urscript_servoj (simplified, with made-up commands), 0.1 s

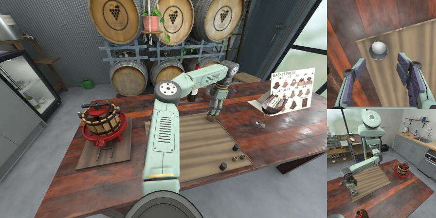R joints -4 106 93 66 74 94 31, 770 -312 115, -1 1 -100, -100 5 1, 70. Torso joints 613. Base. Head 0 40. Camera 241 -1 553, 77 0 -64, 0 -100 0
servoj([-0.0645, 1.8501, 1.6300, 1.1474, 1.2864, 1.6439, 0.5389])
rq_move(106)
set_torso([0.613])
set_base([0.000, 0.000, 0.0000])
set_head([-0.0009, 0.6986])

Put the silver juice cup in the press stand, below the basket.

servoj([-0.0293, 1.8413, 1.6380, 1.1087, 1.2992, 1.6343, 0.5436])
set_base([0.000, 0.000, 0.0004])
